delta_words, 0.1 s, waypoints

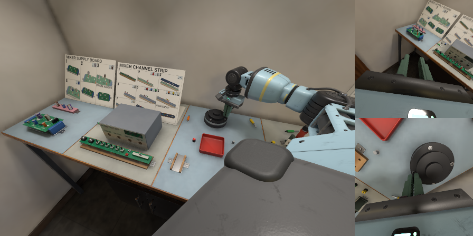R 259 447 568, 2 100 1, -70 1 72, 4. L -566 272 44, -29 41 86, 95 0 31, 25. Base. Head -40 40. Camera 534, 0 64 77, 100 0 0

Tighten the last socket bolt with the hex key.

R right 0 tipnear 1 ccw 26 close 4 L right 0 tipaway 0 E501500
